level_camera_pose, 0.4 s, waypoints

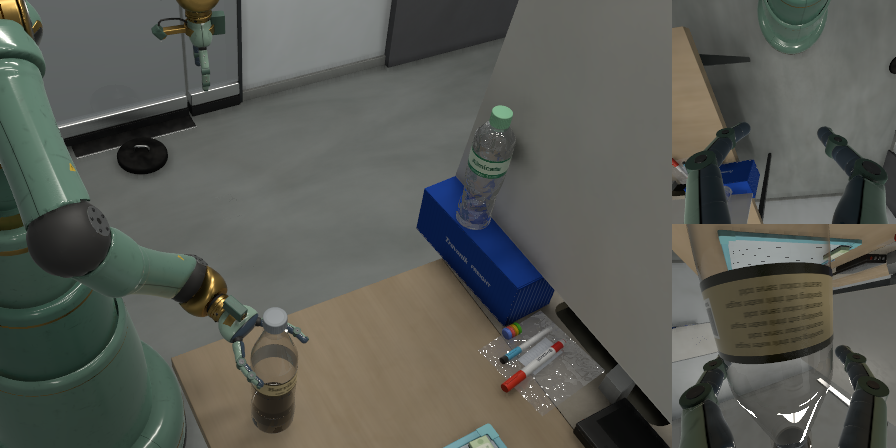R -9 908 602, 77 17 -61, 63 -6 78, 76, tips 0 -44 96, 0 43 97. L -149 753 1002, 0 100 -1, -28 0 96, 50, tips 0 31 96, 0 -30 97. Camera 1065, 5 73 68, 100 -7 0
R498727400577517439563494578076t500500500i500500500 L463688500500600499472500596050t500500500i500500500

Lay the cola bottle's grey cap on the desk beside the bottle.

R496721401563538432576489564053t500511500i500488500 L463688500499600500472500596050
